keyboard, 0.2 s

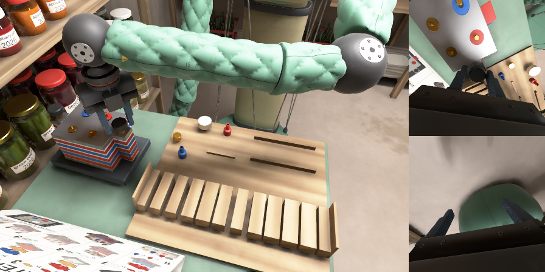R -107 1243 957, 45 87 20, -10 -18 98, 110. L -202 447 445, 0 100 0, 85 0 52, 43. Base. Camera 1441, 0 74 67, 100 1 0

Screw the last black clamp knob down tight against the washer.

L> d1 q19
